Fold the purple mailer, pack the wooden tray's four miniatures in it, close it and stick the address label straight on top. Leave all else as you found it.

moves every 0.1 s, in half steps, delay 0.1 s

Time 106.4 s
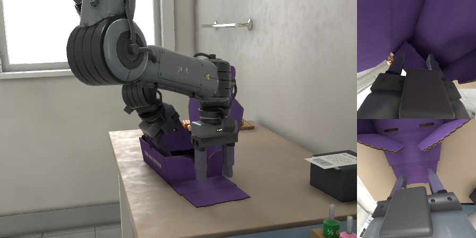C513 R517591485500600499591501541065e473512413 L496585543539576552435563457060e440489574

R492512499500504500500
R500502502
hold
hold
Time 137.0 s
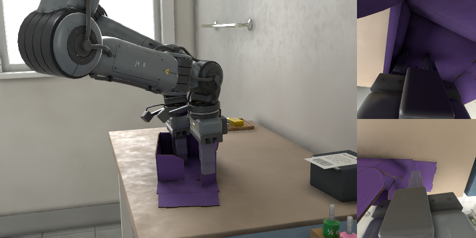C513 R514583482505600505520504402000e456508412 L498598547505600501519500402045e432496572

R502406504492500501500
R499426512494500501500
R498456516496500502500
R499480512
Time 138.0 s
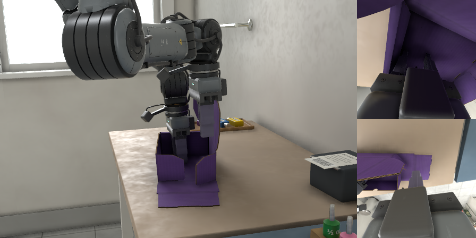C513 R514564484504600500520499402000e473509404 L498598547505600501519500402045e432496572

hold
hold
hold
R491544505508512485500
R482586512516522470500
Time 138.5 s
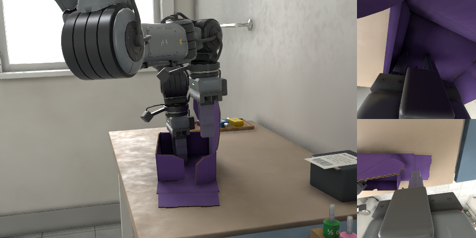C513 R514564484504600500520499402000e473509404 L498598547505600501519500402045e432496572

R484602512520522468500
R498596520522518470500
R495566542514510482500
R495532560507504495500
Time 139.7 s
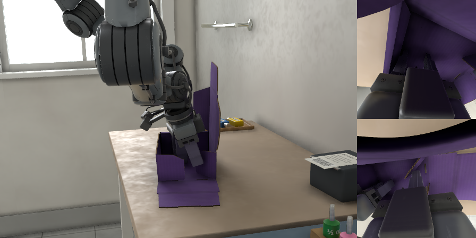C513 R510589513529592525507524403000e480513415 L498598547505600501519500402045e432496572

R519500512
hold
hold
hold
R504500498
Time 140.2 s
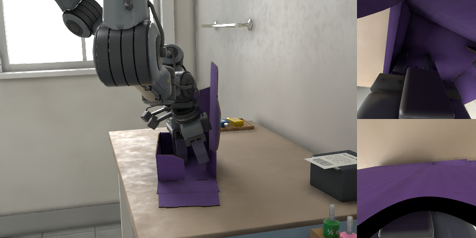C513 R513589516528592528508527404000e480513417 L498598547505600501519500402045e432496572

hold
R492500485498500500500e509498489
R478500467494502499500
R478500445486504500500
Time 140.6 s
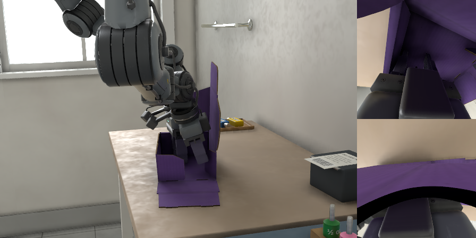C513 R512589514528592527508525404000e481513416 L498598547505600501519500402045e432496572

R484500432482504500500
R493500419484504500500
R497502409486504502500
R489504402486504513500
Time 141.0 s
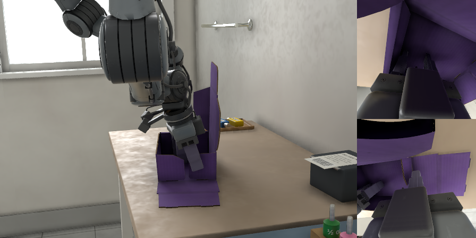C513 R509589499529595515505514401000e483511409 L498598547505600501519500402045e432496572

R478504397487504523500 L500522500
R474508392487502525500 L500508500
R478516397487502523500 L500496500500502496500
R482532411488502521500 L498494498500520496500
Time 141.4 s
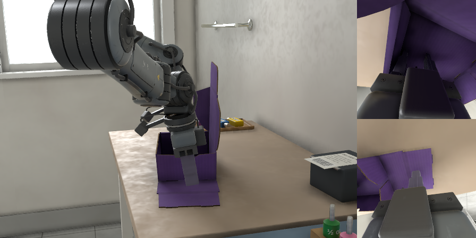C513 R504590475513599505501505400000e471505395 L499598547506600501519500402046e431496573

R484542432488500515500 L498496498500536498500
R490528465493500507500 L500500500500526498500
L502500498500510498500
R502502500
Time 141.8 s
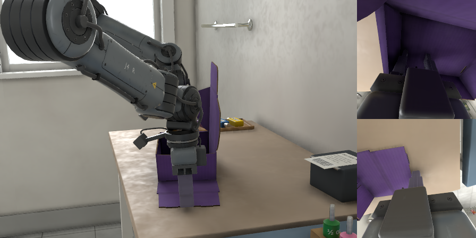C513 R501596463504600499500499400000e457501394 L498597546507600500501500400046e431494575

hold
R500502500
R500506502 L500506500
R498512504 L500512500
R499514508 L500518500
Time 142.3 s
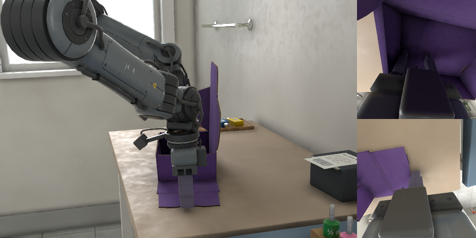C513 R501597463504600498500498400000e457502395 L498597546508600500500500400046e431494575

R501512508 L500522498
R501506510 L500524496
R500506514 L499524494
R500504516502500500500 L499524492
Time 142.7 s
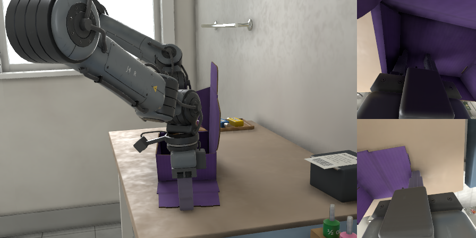C513 R501599465504600498500498400000e458502396 L498598546506600501500501400046e432494574

R500502518 L499524490
R500496514
R500490514
R500480514
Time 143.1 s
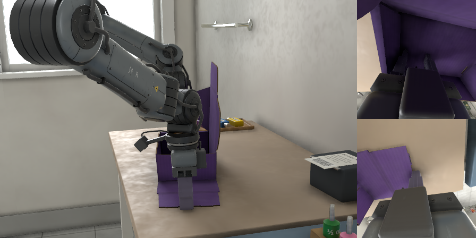C513 R501599465503600496500496400000e459503397 L498598546506600501500501400046e432495574

R500474516
R502470518
R502466520
R501464522
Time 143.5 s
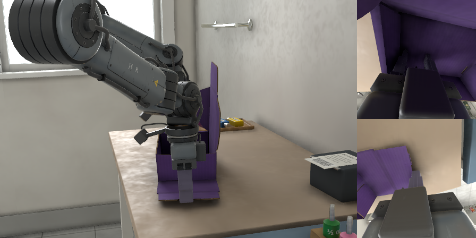C513 R501594466503600496500496400000e459502395 L498598546506600501500501400046e432495573

R501466524
R501470526 L499524492
R501474526
R501480526 L501524494
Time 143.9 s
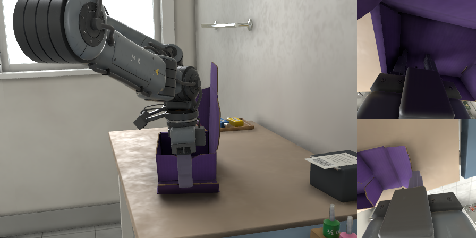C513 R501587469503600497500497400000e462502394 L498598546506600501500501400046e432495573

R501486524
R501492526 L500524496
R501496528
R500506530
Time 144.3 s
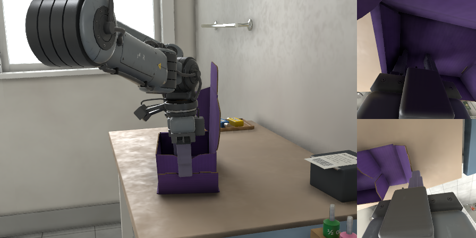C513 R501583474503600498500498400000e465504395 L498598546506600501500501400046e432495573

R500512530
R500512530
R501508528
R501498522
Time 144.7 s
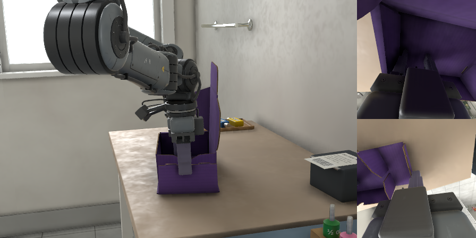C513 R501585481503600498500498400000e469507400 L498598546506600501500501400046e432495573

R500488516
R500482516
R500482518
R502482520
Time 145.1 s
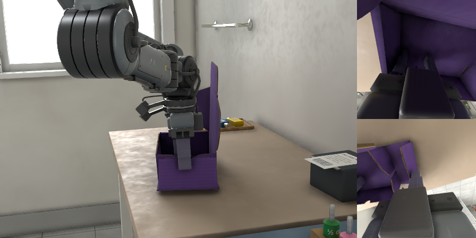C513 R501583486504600498500498400000e472509403 L498598546506600501500501400046e432495573

R501484522
R501484524
R501486524
R501490526
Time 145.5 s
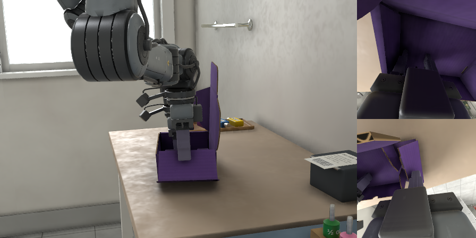C513 R501579492503600498500498400000e475510406 L498598546506600501500501400046e432495573

R501492528500500498540
R501496526505500495540
R501500522509500489540
R503502512518500486540
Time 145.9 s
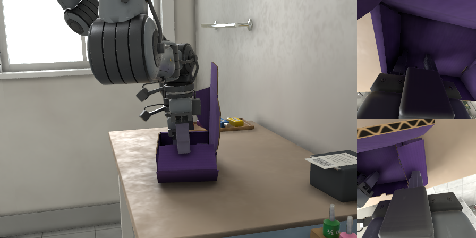C513 R501577498505600500500500400000e480512410 L498598546506600500500500400046e432495573

R502502502524498487537
R501506492529496493500e472480446
R501508490532496498500
R500510496532496500500
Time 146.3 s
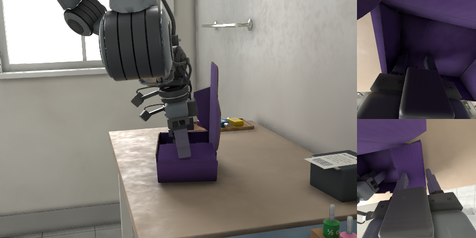C513 R501578500514598517502517401050e482509402 L498598546506600500500500400046e432495573

R501508506532494500500
R502504504520496500500e459490487
R502502498
hold
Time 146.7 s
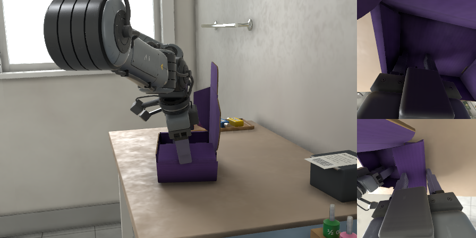C513 R501579500513592537505537407050e469505396 L498598546506600501500501400046e432495573

hold
R500510498498500500500
R498516498496500500500
R497512508
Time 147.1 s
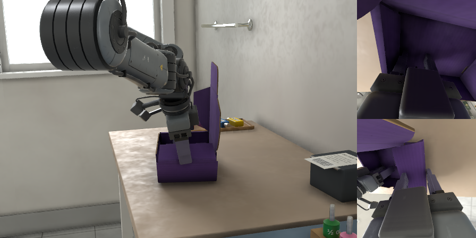C513 R501580500513592537505537407051e469505396 L498598546506600501500501400046e432495573

R500506520
R499500528498500500500
R500500530494502499500
R500504530488502501500
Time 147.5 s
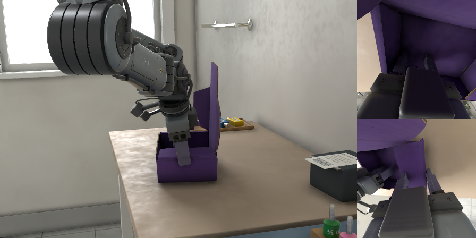C513 R501581504513592536505535407051e470507400 L498598546506600501500501400046e432495573

R501506528480502502500
R502518518466504500500
R503530506458506499500
R504534496464504500500
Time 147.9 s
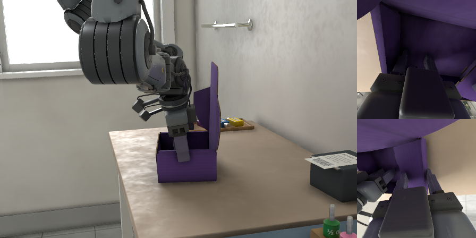C513 R500583511514597520503520402050e479512413 L498598546506600501500501400046e432495573

R505538495476504499500
R501538490
R500536484498500500497
R501532478
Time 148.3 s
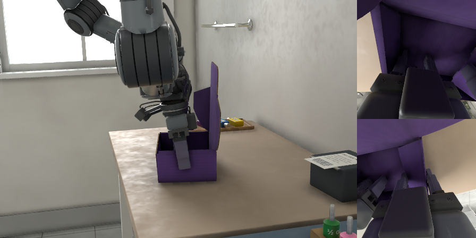C513 R501590510514599500500500400051e486514423 L498598546506600500500500400046e432495573

R500524480500500500460
R502516484500500500460
R502508486500500500460
R501500494500500500468 L501502494500500500500
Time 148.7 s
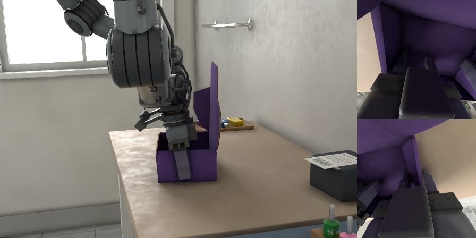C513 R501596508514599501500501400032e483515422 L498598546506600500500500400046e432495573

hold
L502502498
hold
hold
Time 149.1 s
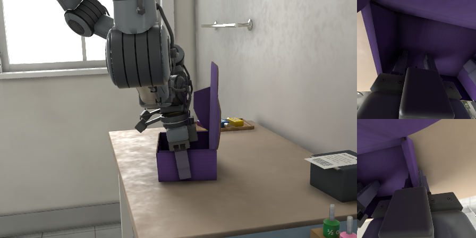C513 R501596507514599501500501400014e483515422 L498598545505600500500500400046e433495573

hold
hold
hold
hold
